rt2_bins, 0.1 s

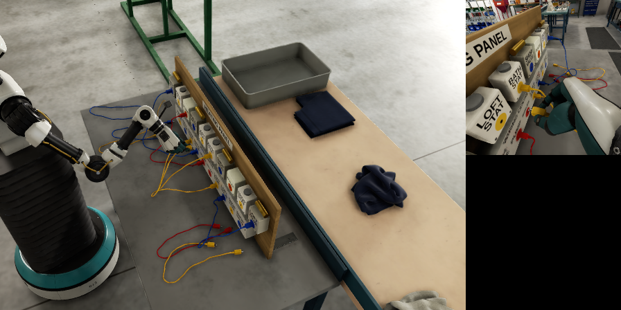R 513 -532 208, 61 -21 -76, -33 -94 0, 3, tips 16 34 124, 16 59 125, 7 45 63, -10 43 56, -22 42 51. Base. Camera -224 -1583 1506, 48 50 -72, 75 -66 4

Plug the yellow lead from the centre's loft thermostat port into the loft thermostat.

0 136 131 126 128 128 127 255 128 125 130 128 131 130 128 128 128 128 128 128 128 128 128 128 128 128
